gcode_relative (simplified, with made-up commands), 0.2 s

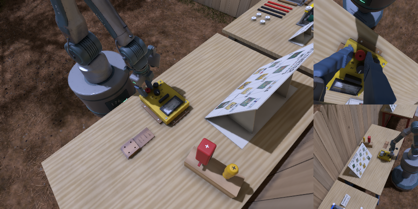R 319 139 67, -5 11 -99, -31 94 12, 34. Base. Camera 791 -85 697, -49 25 -84, 62 78 -13

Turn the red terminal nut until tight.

G91 G1 X-0.8 Y-1.2 Z8.7 A-1.4 B1.1 C-0.1 S33.8
